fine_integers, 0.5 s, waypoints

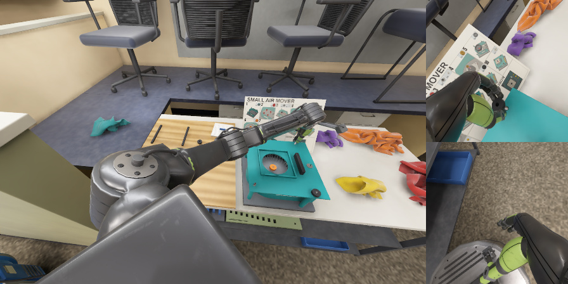R 141 -260 500, 16 70 -69, 54 -65 -53, 96, tips 15 -12 123, 21 106 124, 4 106 125, -13 107 122, -28 104 102. L 698 173 936, 1 1 -100, -97 -25 -2, 20, tips 15 -28 124, 24 -62 125, 6 -65 125, -11 -42 56, -22 -41 52. Base. Head 50 47. Camera 73 61 1425, 44 53 -73, 77 -64 0
14122,-25994,50011,-23086,-6093,-4733,9600,1499,-1209,12305,2109,10571,12422,398,10638,12530,-1252,10677,12160,-2814,10442,10219,69805,17301,93645,-24704,19180,-109,2046,1501,-2811,12434,2366,-6200,12481,587,-6514,12510,-1050,-4238,5593,-2179,-4116,5157,0,0,0,8774,8129

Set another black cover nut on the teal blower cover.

14119,-25994,50012,-23081,-6090,-4731,9600,1492,-1200,12307,2112,10562,12425,393,10631,12533,-1256,10666,12164,-2816,10434,10224,69663,17026,92912,-24781,19231,-79,600,1692,-4404,11967,2268,-5584,12297,567,-5645,12154,-1073,-4261,5546,-2131,-4114,5166,7,-7,-4,8768,8128
